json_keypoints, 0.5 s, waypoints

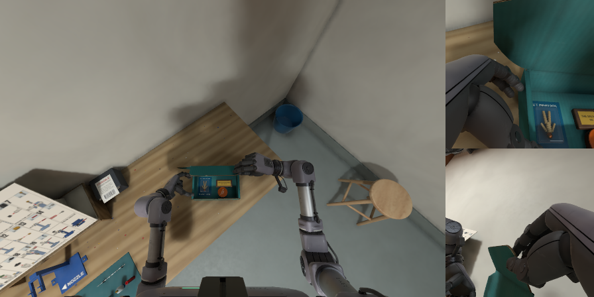R 357 -57 243, -6 91 -40, 15 41 90, 0, tips 21 42 122, 22 59 126, 5 50 122, -12 43 56, -28 40 51. L 327 157 76, -2 -68 -74, -94 -23 23, 78, tips 16 1 124, 25 -92 126, 5 -92 125, -11 -40 66, -27 -38 59. Base. Head 0 69. Camera 216 0 851, 36 0 -93, 0 -100 0
{"right": {"points": [364.3, -166.9, 290.8, 355.7, -61.3, 233.6, 358.7, -53.2, 251.6], "thumb": [20.6, 42.1, 122.4], "index": [21.5, 59.4, 125.6], "middle": [5.0, 49.8, 122.4], "ring": [-11.8, 42.9, 55.6], "little": [-27.7, 39.9, 50.5]}, "left": {"points": [329.1, 237.6, 164.0, 280.9, 145.1, 87.0, 373.7, 167.9, 64.1], "thumb": [15.6, 0.9, 123.9], "index": [24.6, -92.3, 125.6], "middle": [5.0, -92.4, 125.2], "ring": [-11.3, -40.4, 65.9], "little": [-27.1, -37.7, 59.2]}, "base": [0.0, 0.0, 0.000], "head": [0.001, 1.202]}

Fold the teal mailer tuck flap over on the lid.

{"right": {"points": [340.7, -165.2, 264.1, 354.0, -60.8, 205.7, 350.1, -52.3, 223.4], "thumb": [14.3, 68.1, 108.9], "index": [19.5, 37.7, 115.5], "middle": [5.0, 39.3, 117.3], "ring": [-11.7, 43.1, 55.4], "little": [-27.3, 39.3, 50.9]}, "left": {"points": [327.1, 236.8, 159.9, 286.4, 147.2, 79.6, 365.3, 166.0, 61.7], "thumb": [5.6, -13.1, 123.9], "index": [24.7, -92.3, 124.6], "middle": [5.0, -92.1, 125.2], "ring": [-11.5, -40.3, 65.3], "little": [-27.1, -37.7, 59.3]}, "base": [0.2, -0.2, 0.000], "head": [0.000, 1.201]}
